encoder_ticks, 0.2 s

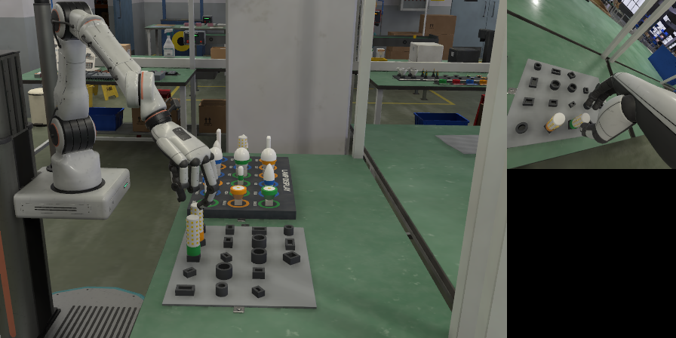R joints 49 7 109 14 37 -46, 495 -397 165, -1 1 -100, 88 -48 -1, 46, tips 21 33 177, 34 100 178, 9 101 178, -14 57 94, -30 56 85. Torso joints 418. Base. Camera 678 -1632 662, -3 95 -32, 100 3 1
2604,2127,3283,2205,2469,1526,46,21,33,177,34,100,178,9,101,178,-14,57,94,-30,56,85,418,0,0,2048

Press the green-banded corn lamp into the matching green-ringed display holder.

2614,2152,3286,2237,2435,1501,46,22,33,177,34,100,178,9,101,178,-14,58,93,-31,56,84,418,0,0,2048
